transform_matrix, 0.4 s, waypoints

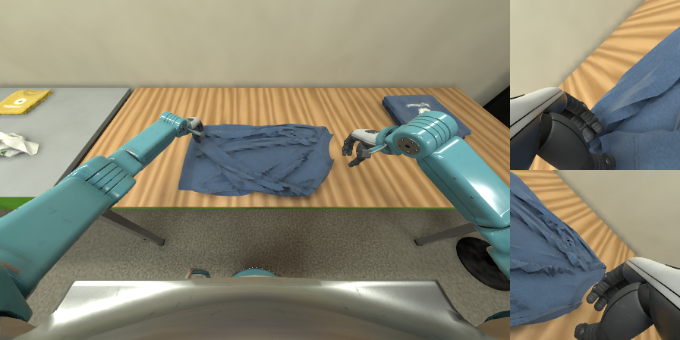R 472 -301 163, 0 0 -100, 100 2 0, 30, tips 15 24 125, 21 69 126, 4 69 126. L 701 254 33, 13 0 -99, -99 0 -13, 31, tips 15 -24 124, 21 -70 125, 4 -70 125. Base. Head 0 55. Camera 129 0 585, 57 0 -82, 0 -100 0
right matrix: -0.015 1.000 -0.003 0.472 1.000 0.015 -0.002 -0.301 -0.002 -0.003 -1.000 0.163; gripper: 0.030; thumb: 0.015 0.024 0.125; index: 0.021 0.069 0.126; middle: 0.004 0.069 0.126
left matrix: 0.002 -0.991 0.135 0.701 -1.000 -0.002 -0.001 0.254 0.002 -0.135 -0.991 0.033; gripper: 0.031; thumb: 0.015 -0.024 0.124; index: 0.021 -0.070 0.125; middle: 0.004 -0.070 0.125
base: 0.000 0.000 0.000
head: 0.001 0.961

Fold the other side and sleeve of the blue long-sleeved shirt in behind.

right thumb: 0.015 0.024 0.124
left matrix: 0.004 -0.999 0.050 0.674 -1.000 -0.004 0.000 0.282 0.000 -0.050 -0.999 0.096; gripper: 0.034; thumb: 0.015 -0.022 0.124; index: 0.021 -0.071 0.125; middle: 0.004 -0.071 0.125
head: -0.001 0.961
